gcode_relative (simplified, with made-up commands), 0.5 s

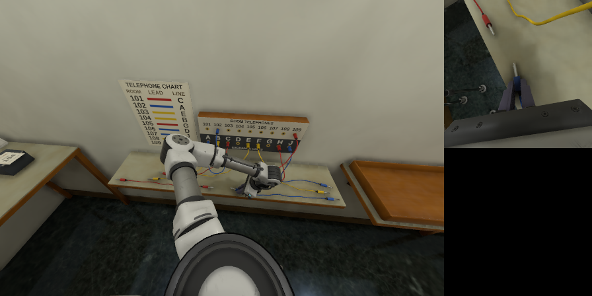R 624 -42 15, 14 48 -86, 96 -28 0, 13. Base. Camera 250 8 689, 70 7 -71, 10 -99 0

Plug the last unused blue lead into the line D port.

G91 G1 X13.6 Y3.3 Z50.8 A0.0 B0.0 C0.0 S0.4
